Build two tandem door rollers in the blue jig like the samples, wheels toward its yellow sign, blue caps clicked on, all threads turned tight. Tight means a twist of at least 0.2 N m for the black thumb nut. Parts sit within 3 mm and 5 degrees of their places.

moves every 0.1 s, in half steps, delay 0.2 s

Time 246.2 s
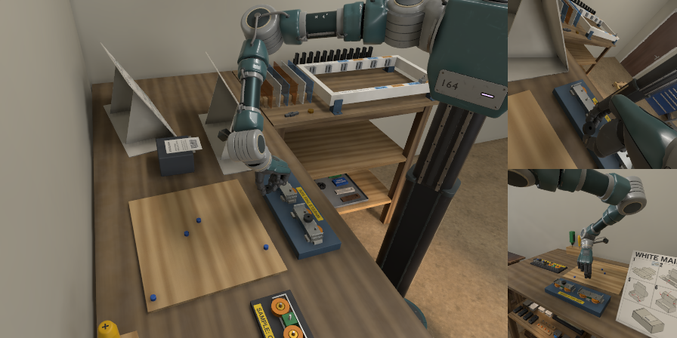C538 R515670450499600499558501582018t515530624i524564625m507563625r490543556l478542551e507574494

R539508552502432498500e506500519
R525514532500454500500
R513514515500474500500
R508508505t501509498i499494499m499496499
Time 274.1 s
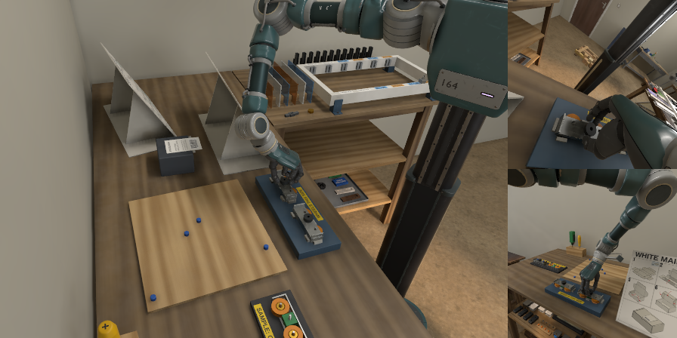C538 R525678465500600500594500535025t515527624i524567625m506567625r490542556l478541551e512571508

R504500500500394500500t500498500i500501500
R504498500500394500500e484512454
R504498498500394500500r500500503l500500502
R504498498500396502500r500500504
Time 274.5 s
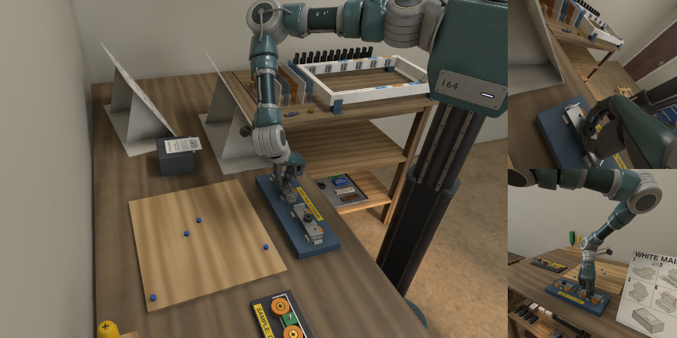C538 R525678465500600500553500585026t515526624i524567625m506568625r490541559l478540553e508574499

R504500500500398502500t500499501l500500502
R504500502500412502500m501501500r500500503
R504498500500432500500i499501500r500500502l500500502
R502498500500462500500r500500502
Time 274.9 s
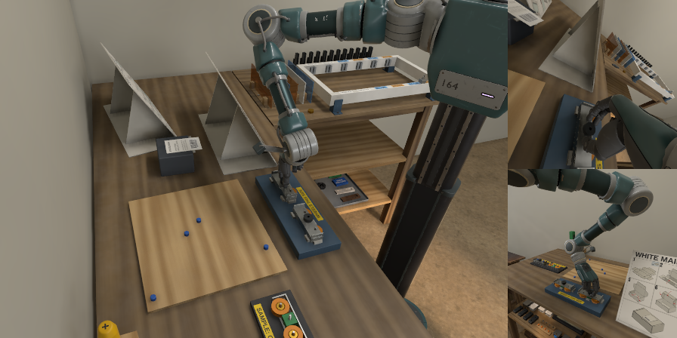C538 R526678465500600500476500597028t514525624i524568625m506568625r490541563l478540556e507576494

Rl501500502
R502500500500498502500r500499501
hold
Rl500499501
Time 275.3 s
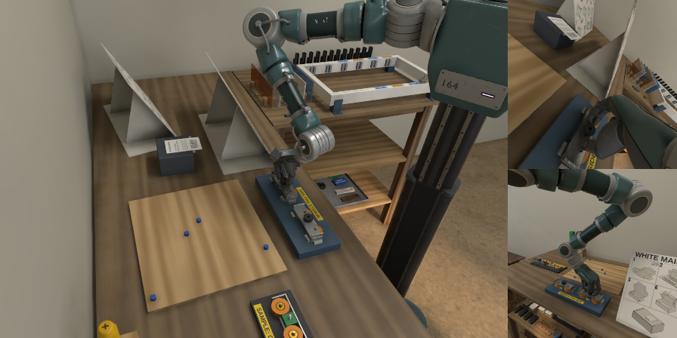C538 R525677465500600500460500592029t514525625i523569625m507569625r490541565l478540557e507576494

R504498500500502500500t501504500i500498501m500497500l500499502
R504500498500506500500t501506500i500496501m500495500
R502500498500514500500i500495500m500495500
R502500498500526500500t500505499i500497499m500498499e498494496
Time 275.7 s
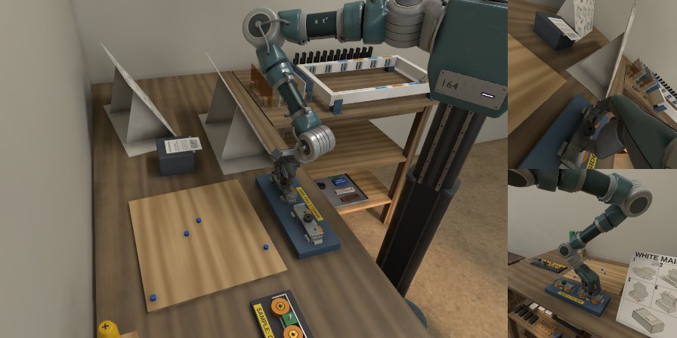C538 R526677465500600500461500592025t515527625i523567626m507567625r490540566l478539559e507577494

R502500500500542500500t501512497i500494498m499495498r500501498l501500498
R502500500500568500500t502516495i499493498m499493497r500500497
R502500500502592500500i499492498l501500497
R502500502502606500500t503515495r500500497l501500497
